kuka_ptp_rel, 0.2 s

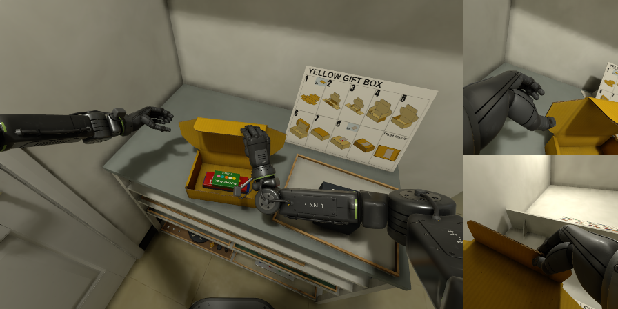R joints 51 32 -96 97 -77 -74 127, 558 -34 989, 94 30 -16, 17 1 99, 0, tips 14 36 103, 18 45 106, 5 45 105, -11 45 104, -23 44 93. L joints 96 47 -136 78 49 24 116, 626 205 963, 5 -86 -50, -100 -6 0, 43, tips 13 -11 105, 18 -68 105, 3 -67 105, -10 -67 102, -23 -70 92. Torso joints 756. Base. Camera 128 2 1420, 63 0 -78, 0 -100 0

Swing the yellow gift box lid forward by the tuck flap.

R: PTP_REL {A1 -0.05, A2 0.04, A3 0.05, A4 0.09, A5 -0.05, A6 0.00, A7 -0.07}
L: PTP_REL {A1 0.04, A2 0.09, A3 0.03, A4 0.14, A5 0.01, A6 -0.06, A7 -0.08}
L: GRIP(43.2)
